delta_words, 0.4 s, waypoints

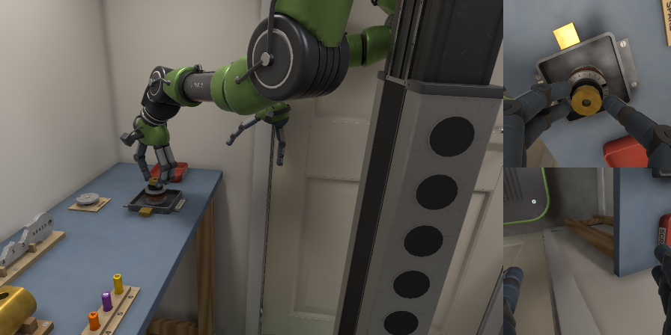R 23 273 850, -34 94 3, -93 -35 9, 126, tips 0 -75 146, 12 74 147, -12 74 147. L -222 316 730, 0 100 0, -84 0 54, 33, tips 0 25 145, 12 -24 147, -12 -24 146. Base. Camera 385, 2 36 93, 100 -4 0

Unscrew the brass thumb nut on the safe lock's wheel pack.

R right 0i500500500m500500500 L right 0 cw 1 close 3t500497500i500504500m500502500
